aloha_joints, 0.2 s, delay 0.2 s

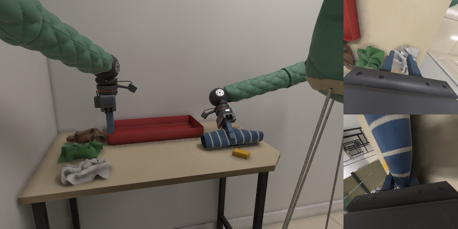R joints 45 43 -80 103 99 -81 -5, 510 -109 35, -63 33 -71, 58 -41 -70, 31. L joints 74 60 -100 109 74 -71 -66, 683 348 141, 0 0 -100, -88 47 0, 35. Torso joints 865. Base. Camera -55 697 417, 73 -62 -28, -65 -76 0
[1.298, 1.054, -1.738, 1.903, 1.297, -1.233, -1.153, 0.32, 0.786, 0.752, -1.391, 1.792, 1.723, -1.419, -0.088, 0.28, 0.865, 0.000, 0.000, 0.000]

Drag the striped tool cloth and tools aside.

[1.298, 1.055, -1.738, 1.903, 1.297, -1.233, -1.153, 0.32, 0.788, 0.750, -1.388, 1.778, 1.726, -1.424, -0.100, 0.25, 0.865, 0.000, 0.000, 0.000]
